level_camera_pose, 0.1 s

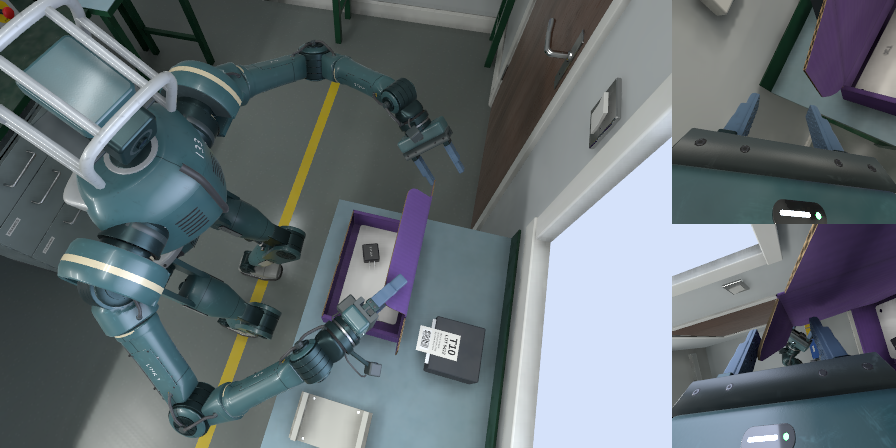R 68 767 207, 76 4 65, -7 100 2, 66. L 204 833 495, 52 59 -62, -77 64 -5, 64. Base. Camera 1024, -6 91 41, 100 6 0
R517692302576504565493600502066 L551708374552559438423564495064 B500500500

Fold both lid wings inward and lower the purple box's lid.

R512690297575510565483598505066
